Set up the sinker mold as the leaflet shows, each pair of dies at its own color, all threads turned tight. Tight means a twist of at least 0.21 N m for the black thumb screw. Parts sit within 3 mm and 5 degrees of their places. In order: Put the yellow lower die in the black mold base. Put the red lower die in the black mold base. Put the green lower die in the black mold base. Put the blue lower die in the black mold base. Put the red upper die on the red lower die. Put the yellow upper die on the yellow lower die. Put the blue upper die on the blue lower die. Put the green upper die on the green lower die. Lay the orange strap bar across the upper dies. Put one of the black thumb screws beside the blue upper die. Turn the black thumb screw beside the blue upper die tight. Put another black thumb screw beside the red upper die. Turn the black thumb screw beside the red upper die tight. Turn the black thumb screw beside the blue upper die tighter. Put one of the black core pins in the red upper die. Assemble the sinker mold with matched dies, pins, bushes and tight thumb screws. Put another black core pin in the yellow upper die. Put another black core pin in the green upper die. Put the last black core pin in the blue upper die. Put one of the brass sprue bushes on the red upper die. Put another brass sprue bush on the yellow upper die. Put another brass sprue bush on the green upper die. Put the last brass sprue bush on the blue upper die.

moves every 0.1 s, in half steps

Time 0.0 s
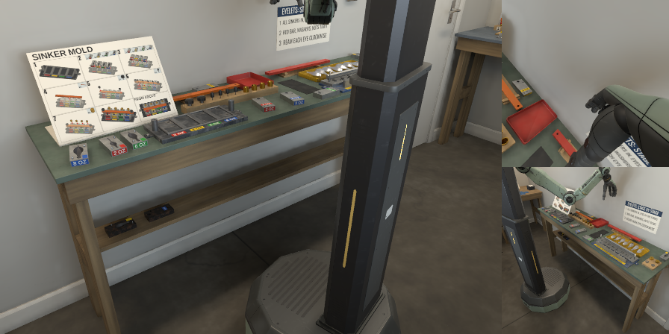C529 R539552696500600500423500564115t519487648i527625649m505626650r484626645e560548614

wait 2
Ri501500500m501500500r500488501
Ri502500500m502500500r500451492
Ri503500500m502500500r502430465
Rm502500500r503440438
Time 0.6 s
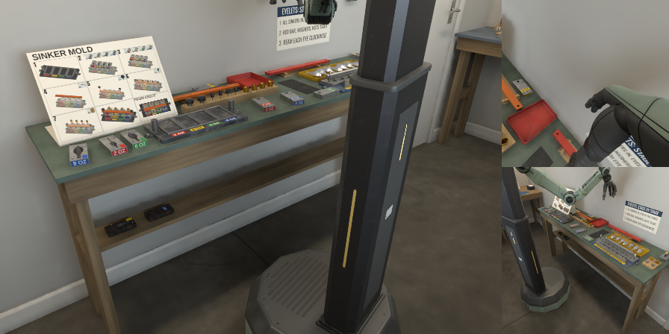C529 R539552696500600500423500564115t519487648i529625649m507626650r483577636e560548614

Rr504471444
Rr501494469
hold
Ri500499500r500500498
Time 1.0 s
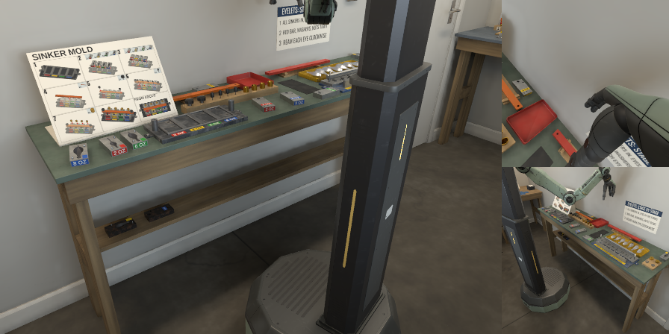C529 R539552696500600500423500564115t519487647i530625649m508626650r487548581e560548614

R513508494500502500500t500504501i500494501m500496500
R535518484500504500500t500507501i500491501m500493500
R557530475500508500500t500510501i500489500m500490500
R573540467500510500500t500510500i500489500m500489500
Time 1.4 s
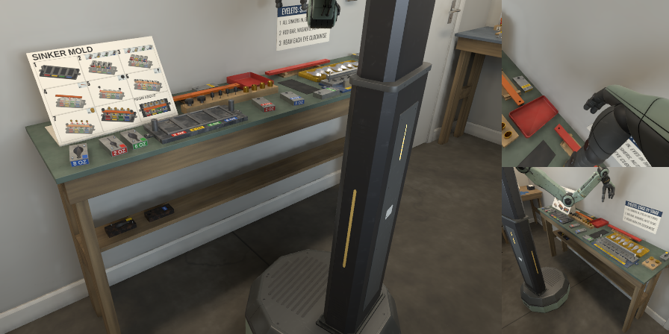C529 R544555694500600500424500565107t520492649i530617650m508621650r487548580e563552610

R582546463500510500500t500510500i500490500m500489500
R582546463500510500500t500510500i500490500m500489500
R580546464500512500500t500511500i500496500m500489500
R582546463498512501500t500505500i500496500m500495500
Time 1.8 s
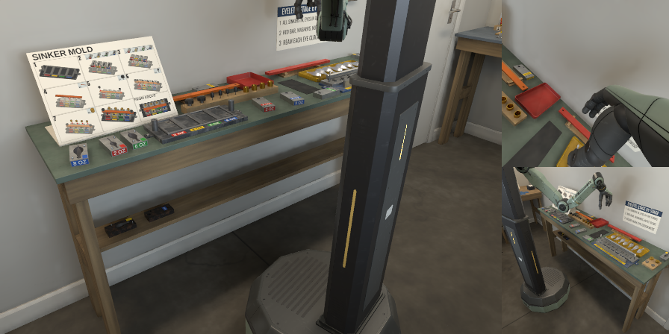C529 R564566685500600501431499572078t520507649i530603650m508605650r487548580e571561600

R582546463497510499500t500504500i501496500m500495500
R582544463499510498500t499500500i501500500m500499500
R582544463500512500500t500510500i500496500m500495499r500500498
R580546464500512500500t500501500i500499500m500499500r500500499
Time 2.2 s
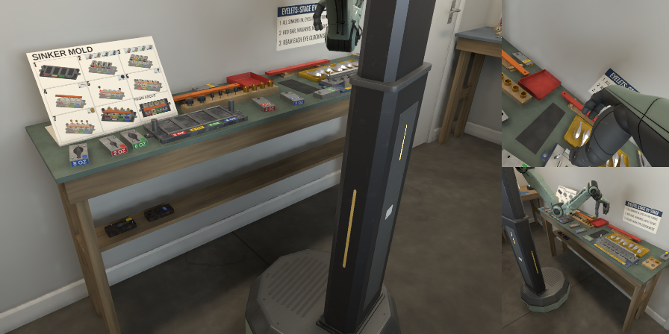C529 R583576677499600500438499578071t519511649i531601650m508601650r487548580e578567590

R580546464499510498500t500502500m500498500
R583546465499510498500t500498500m500501501r500500501
R583546465499512498500
R580546464499512498500
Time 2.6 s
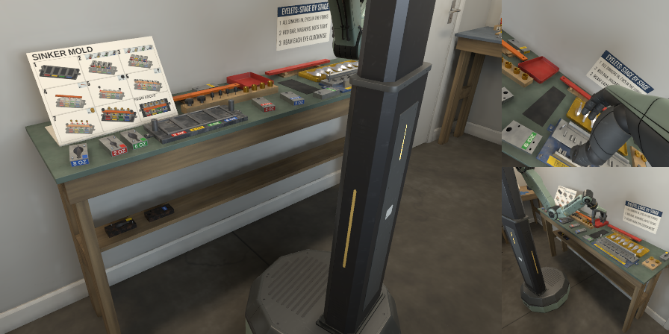C529 R599585670499600500443499582068t519513649i531600650m508600650r487548579e583571582

R580544464500510500500
R582544463500510500500
R582544463499512498500
R580546464499512498500
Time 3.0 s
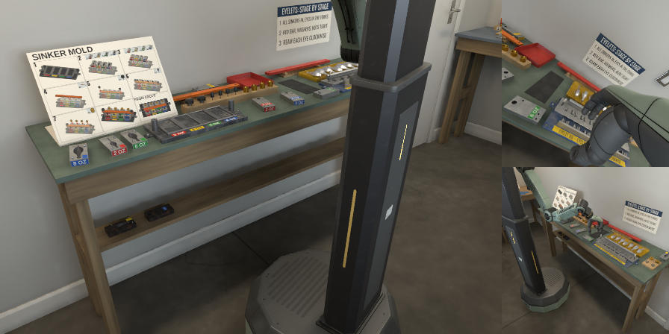C529 R620597660499600500452499588068t519513649i531600650m508600650r487548580e588572575

R571540468499510498500
R558532474499508498500
R542522481501506497500
R527514488
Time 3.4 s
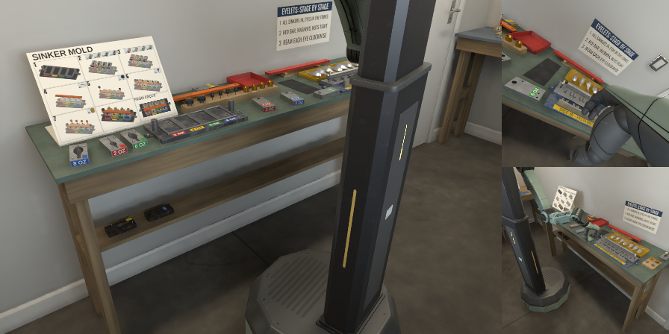C529 R633604654499600500458499591068t519513649i531600650m508600650r487548580e592572571

R513508494500502500500
hold
R500500500
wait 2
R500498500
hold
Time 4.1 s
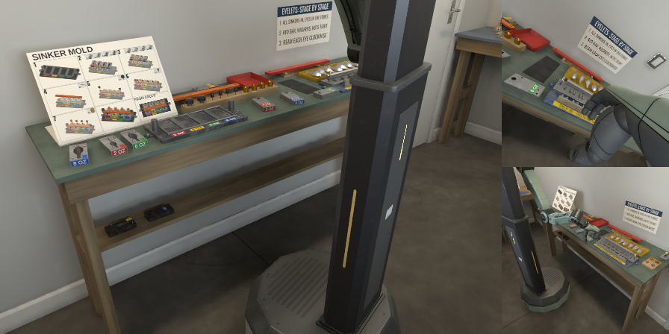C529 R635605654499600500458499591068t519513649i531600650m508600650r487548580e593572571

R500498500e501510502
Re503518503
Re504522505
Re505522506
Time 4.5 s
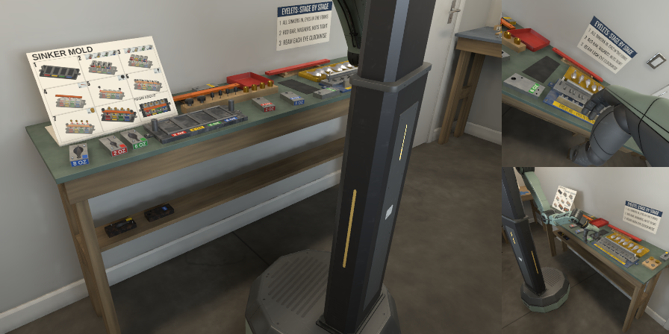C529 R635605654500600501458499591068t519513649i531600650m508600650r487548580e593575572

R500498500e508526507
Re508528507
Re509530509
Re509530511
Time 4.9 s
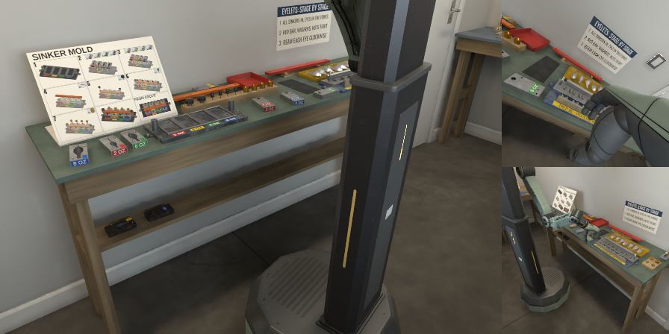C529 R635605654500600501458499591068t519513649i531600650m508600650r487548580e595582573

Re511530510
Re511530510
Re511530510
Re512528512
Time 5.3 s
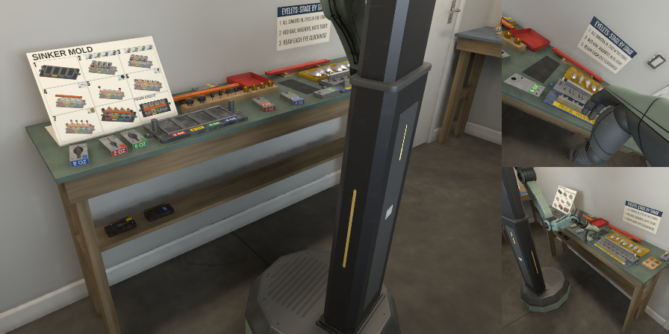C529 R635605654500600501458499591068t519513649i531600650m508600650r487548580e598588575

Re511526510
Re509524511
R500500500e509522509
Re508518507
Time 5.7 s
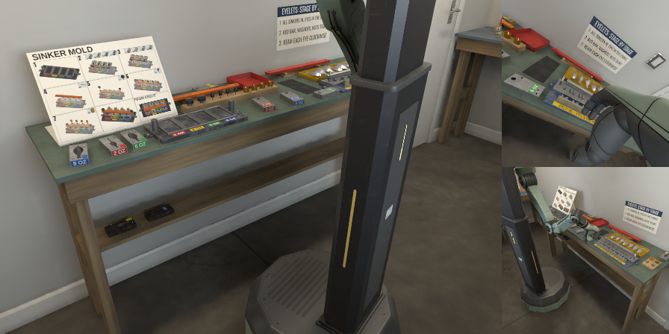C529 R635605654500600501458499591068t519513649i531600650m508600650r487548580e600594578

Re505514506
Re505512506
hold
R500502500
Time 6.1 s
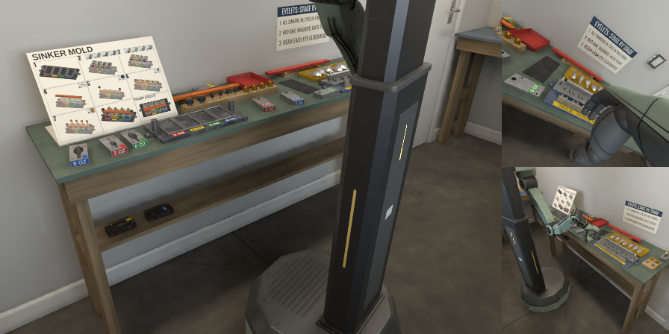C529 R635605654499600500458499591068t519513649i531600650m508600650r487548580e601596579

hold
hold
R500500500
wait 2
B500500501
B500500505
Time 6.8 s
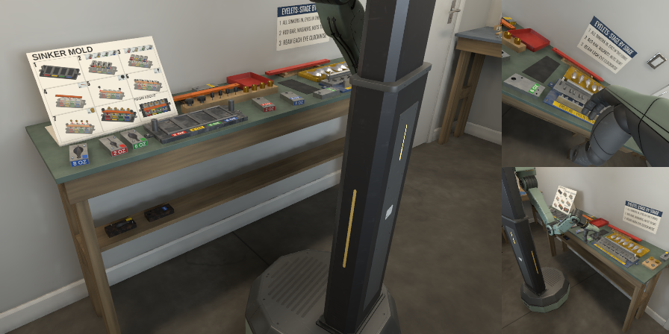C529 R635605654499600500458499591068t519513649i531600650m508600650r487548580e601596579

B500500511
B500500517
B500500522
R498500501 B500500527
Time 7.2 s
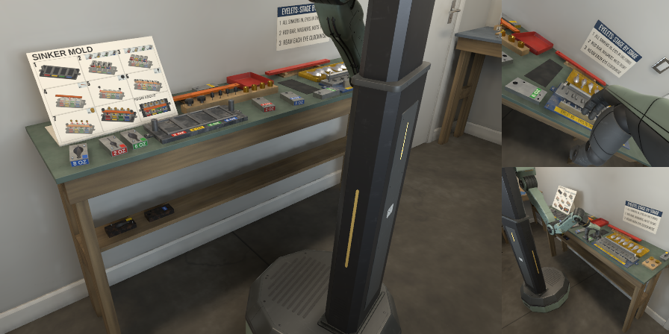C529 R628605657499600500454499589068t519513649i531600650m508600650r487548580e598596580

B500500532
B500500537
R497500499 B500500541
B500500545
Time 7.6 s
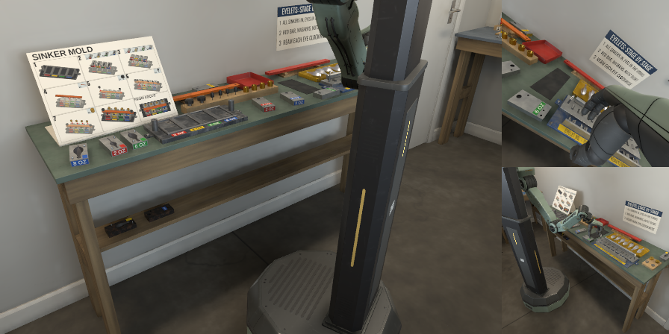C529 R612605663499600500444499583068t519513649i531600650m508600650r487548580e591596583

B500500549
B500500553
B500500557
B500500559
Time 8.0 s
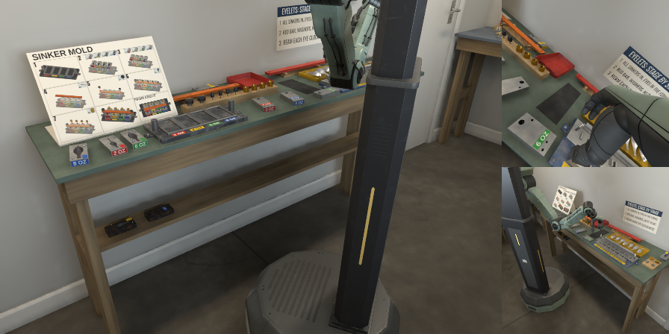C529 R588605668499600500432499573068t519513649i531600650m508600650r487548580e580596586

B500500562
B500500564
B500500566
B500500567
